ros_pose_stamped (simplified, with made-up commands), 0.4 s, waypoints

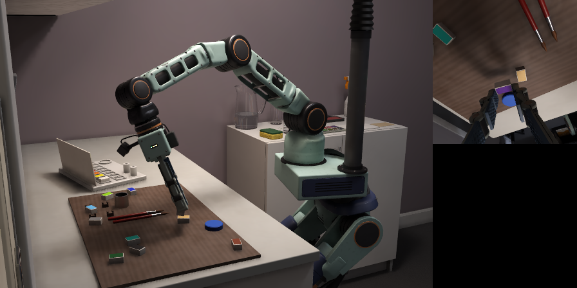R 465 372 78, -35 13 -93, -9 -99 -10, 29. Base. Camera 534 1446 482, -14 -96 -24, -99 15 -1
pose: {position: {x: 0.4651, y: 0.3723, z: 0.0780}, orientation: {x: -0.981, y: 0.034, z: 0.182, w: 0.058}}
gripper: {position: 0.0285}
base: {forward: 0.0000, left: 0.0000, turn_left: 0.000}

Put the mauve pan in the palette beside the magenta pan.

pose: {position: {x: 0.5172, y: 0.2673, z: 0.0792}, orientation: {x: -0.977, y: -0.177, z: 0.116, w: 0.028}}
gripper: {position: 0.0188}
base: {forward: -0.0001, left: 0.0000, turn_left: 0.000}
